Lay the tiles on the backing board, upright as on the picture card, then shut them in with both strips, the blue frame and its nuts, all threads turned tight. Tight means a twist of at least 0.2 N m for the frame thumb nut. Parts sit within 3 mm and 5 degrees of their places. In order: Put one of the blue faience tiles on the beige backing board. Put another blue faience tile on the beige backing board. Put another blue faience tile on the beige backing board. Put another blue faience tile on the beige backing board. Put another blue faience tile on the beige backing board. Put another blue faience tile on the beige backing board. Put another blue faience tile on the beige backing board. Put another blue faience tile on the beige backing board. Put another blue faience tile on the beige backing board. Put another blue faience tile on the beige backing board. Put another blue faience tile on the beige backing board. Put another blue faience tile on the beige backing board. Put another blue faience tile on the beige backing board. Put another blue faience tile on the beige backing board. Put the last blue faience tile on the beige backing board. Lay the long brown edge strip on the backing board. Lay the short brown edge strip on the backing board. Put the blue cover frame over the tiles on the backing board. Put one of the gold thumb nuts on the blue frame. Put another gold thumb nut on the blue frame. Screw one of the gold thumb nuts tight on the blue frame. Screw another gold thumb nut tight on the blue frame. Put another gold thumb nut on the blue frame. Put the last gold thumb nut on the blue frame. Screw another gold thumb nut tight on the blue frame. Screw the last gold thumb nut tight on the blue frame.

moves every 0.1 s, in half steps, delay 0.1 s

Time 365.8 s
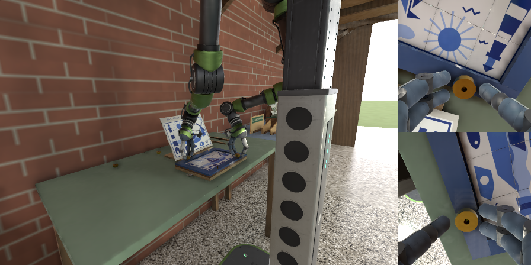C512 R548578471500600500433500575033t500475645i512525646m488524646e611487454 L482578471499600501468501405033t500525645i512476646m488476646e506488408

R500500500501368498500 L503498497499368497500
R500500500500368500500 L503498499501368498500
R501500498500368500500 L503500499501368498500
R501498498500368500500 L501500498501366498500
R503498499500368500500 L501498498501366498500
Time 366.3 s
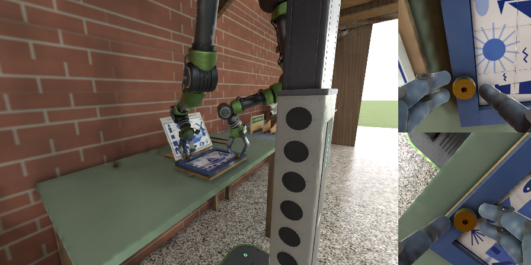C512 R548578472500600499402500478033t500475645i512525646m488524646e610488463 L482578471499600500567501426033t500525645i512476646m488476646e501487411

R503498499500368500500 L501498498501366498500
R503500499500368500500 L503498499503368499500
R500500500500368500500 L503500499503368499500
R500500500500368500500 L501500498502368501500
R500500500499368502500 L500500500502366501500
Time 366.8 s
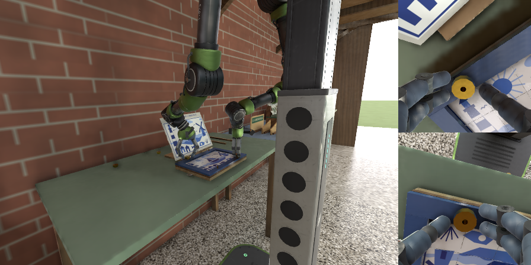C512 R548578472501600499471500404033t500475645i512525646m488524646e617486472 L482578471500600499598500522033t500525645i512476646m488476646e503490399

R501502498499368502500t500505500i500495500m500495500 L500502500502366501500t500495500i500506500m500505500
R501502496499368504500i500496500m500496500 L500502500502366501500t500490500i500510500
R501502496499376504500t500510497i500493498m500493498 L499502497503376503500t500496500i500505500
R501502498499398504500t500503500i500497500m500497500 L498500499503400503500t500496500i500505500m500505500
R501502498499422502500i500497501m500497501 L498500499503422503500t500501500i500500499m500505500
